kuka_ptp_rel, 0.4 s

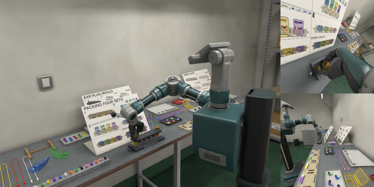R joints 103 15 -112 93 81 -102 146, 547 -44 80, 2 0 -100, 32 -95 0, 20, tips 16 28 124, 25 62 126, 6 65 125, -10 42 56, -22 42 51. Torso joints 604. Base. Camera -186 807 668, 60 -75 -27, -79 -61 -5

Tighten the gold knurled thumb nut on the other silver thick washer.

PTP_REL {A1 -0.49, A2 -2.31, A3 -0.16, A4 -6.13, A5 6.49, A6 -2.85, A7 8.34}
GRIP(5.8)
SET_thumb({thumb_x 1.4, thumb_y -0.3, thumb_z 0.8})
SET_index({index_x -0.1, index_y -0.9, index_z -0.5})
SET_middle({middle_x 0.4, middle_y -1.2, middle_z -0.4})
SET_torso({t1 -0.8})
